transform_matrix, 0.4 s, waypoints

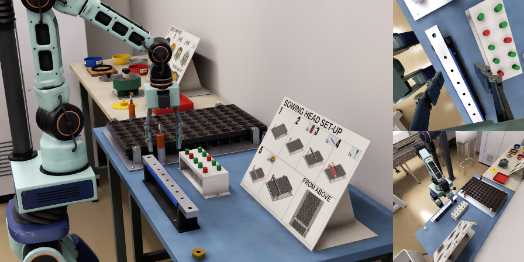R 315 -80 1030, 1 5 -100, 99 -16 0, 70. Base. Camera -147 -1669 1656, 31 89 -34, 94 -35 -4
matrix: 0.164 0.986 0.009 0.315 0.985 -0.164 0.050 -0.080 0.050 0.001 -0.999 1.030; gripper: 0.070
base: 0.000 0.000 0.000

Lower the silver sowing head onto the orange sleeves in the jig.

matrix: -0.013 1.000 0.000 0.291 1.000 0.013 0.006 -0.171 0.006 0.000 -1.000 1.005; gripper: 0.069
